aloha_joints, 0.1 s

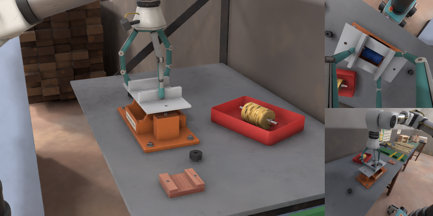R joints 115 17 -97 117 104 -81 1, 471 76 910, 0 0 -100, -12 99 0, 118, tips 0 -84 198, 49 28 200, -49 28 199. Torso joints 252. Camera 270 -1012 1297, 19 90 -38, 98 -21 -2
[2.011, 0.298, -1.692, 2.049, 1.821, -1.417, 0.025, 0.68, 0.000, -0.084, 0.198, 0.049, 0.028, 0.200, -0.049, 0.028, 0.199, 0.252]

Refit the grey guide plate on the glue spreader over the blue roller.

[2.006, 0.298, -1.696, 2.049, 1.815, -1.414, 0.026, 0.59, 0.000, -0.068, 0.201, 0.048, 0.016, 0.199, -0.048, 0.017, 0.199, 0.252]
